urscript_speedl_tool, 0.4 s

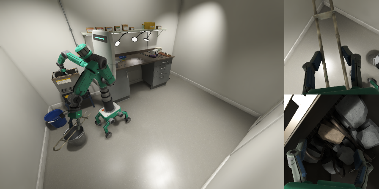R -1369 822 1614, 0 100 0, -90 0 43, 105. L -497 640 425, -11 87 -49, -97 0 23, 50. Base. Camera 1665, 0 61 79, 100 0 0

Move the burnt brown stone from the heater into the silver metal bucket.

speedl(in_tool([0.001, 0.001, 0.118, 0.00, 0.00, 0.00]), a=5) # right
rq_move(24) # right
speedl(in_tool([0.000, 0.000, 0.000, 0.00, 0.00, 0.00]), a=5) # left
rq_move(164) # left
set_base([0.000, 0.000, 0.000])
